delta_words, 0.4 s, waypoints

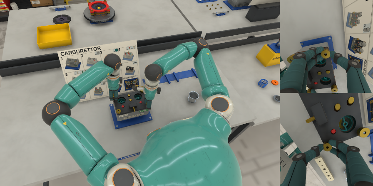R 87 799 532, 0 100 1, 5 -1 100, 12, tips 0 -15 145, 12 14 146, -12 15 146. L -87 801 582, -2 100 0, -4 0 100, 13, tips 0 16 145, 12 -14 146, -12 -13 146. Base. Camera 932, 5 80 60, 100 -6 0

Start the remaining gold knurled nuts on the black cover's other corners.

R down 1 cw 54 close 12t500514494i500488496m500488496 L right 2 near 1 tipnear 1 cw 54 close 13t500486494i500510497m500511496 B500500500
